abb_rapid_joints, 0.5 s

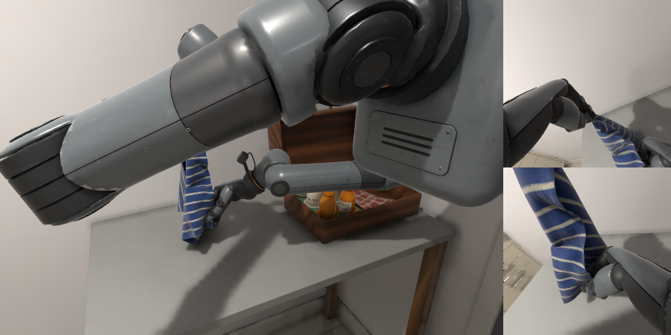R joints 20 7 -53 82 12 -36 86, 519 175 98, -11 79 -61, 97 -4 -22, 0, tips 15 42 124, 24 50 125, 6 50 125, -13 48 120. L joints 31 61 -38 130 25 -79 66, 567 181 337, 19 0 -98, -98 -5 -19, 0, tips 14 -46 122, 24 -50 125, 6 -52 123, -13 -47 121. Torso joints 785. Camera -134 461 537, 77 -50 -40, -56 -83 -3
T_ROB_R: MoveAbsJ [19.5,6.9,-53.3,82.2,11.8,-36.4,86.0], vmax, fine, tool0;
T_ROB_R: g_MoveTo 0.0;
T_ROB_R: Set_thumb [15.2,41.9,123.6];
T_ROB_R: Set_index [23.8,50.4,124.9];
T_ROB_R: Set_middle [5.6,49.7,125.0];
T_ROB_R: Set_ring [-12.6,47.6,120.5];
T_ROB_L: MoveAbsJ [30.7,61.2,-37.9,130.3,25.4,-79.0,66.2], vmax, fine, tool0;
T_ROB_L: g_MoveTo 0.0;
T_ROB_L: Set_thumb [13.9,-46.4,121.6];
T_ROB_L: Set_index [23.7,-49.7,124.7];
T_ROB_L: Set_middle [5.6,-52.1,123.4];
T_ROB_L: Set_ring [-12.6,-47.4,120.8];
Set_torso [785.1];

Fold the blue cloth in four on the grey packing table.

T_ROB_R: MoveAbsJ [25.3,13.6,-51.6,95.0,3.4,-59.9,88.3], vmax, fine, tool0;
T_ROB_R: Set_thumb [23.4,83.4,99.6];
T_ROB_R: Set_index [21.8,23.7,111.0];
T_ROB_R: Set_middle [5.6,36.4,117.7];
T_ROB_R: Set_ring [-12.2,48.4,120.5];
T_ROB_L: MoveAbsJ [36.4,58.0,-40.9,113.5,28.5,-59.3,53.5], vmax, fine, tool0;
T_ROB_L: Set_thumb [22.9,-80.3,100.7];
T_ROB_L: Set_index [21.9,-24.6,111.3];
T_ROB_L: Set_middle [5.6,-41.8,118.0];
T_ROB_L: Set_ring [-13.1,-47.6,120.5];
